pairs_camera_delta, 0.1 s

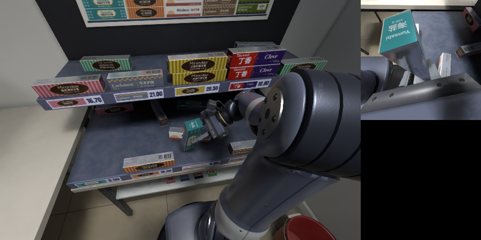R 50 62 562, -75 53 40, -33 -82 47, 35. Base. Head -10 46. Camera 572, 0 -70 -72

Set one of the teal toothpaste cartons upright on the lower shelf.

position x=-59 y=+2 z=-15 rotation rx=+17.5 ry=-11.2 rz=-10.1 grip=-35 | base forward=+0 left=+0 turn_left=+0.0
